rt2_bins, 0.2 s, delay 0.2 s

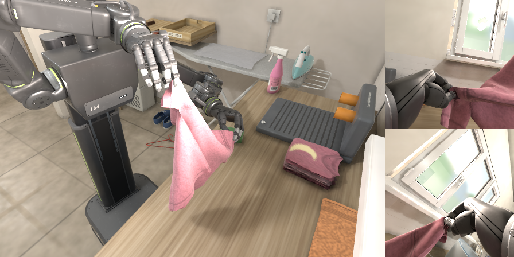R 590 -74 450, 66 -16 -73, 71 -17 68, 0, tips 18 47 100, 19 54 108, 5 37 102, -10 39 102, -23 41 92. L 610 115 221, 65 -61 -46, -76 -50 -41, 0, tips 17 -42 101, 19 -49 106, 6 -41 103, -10 -40 102, -23 -41 92. Base. Camera 893 -312 647, -56 55 -62, 70 72 0

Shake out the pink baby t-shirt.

0 129 123 122 130 133 134 255 128 128 128 128 128 128 128 128 128 128 128 128 128 128 128 127 137 142 148 131 124 255 128 128 128 128 128 128 128 128 128 128 128 128 128 128 128 128 128 128
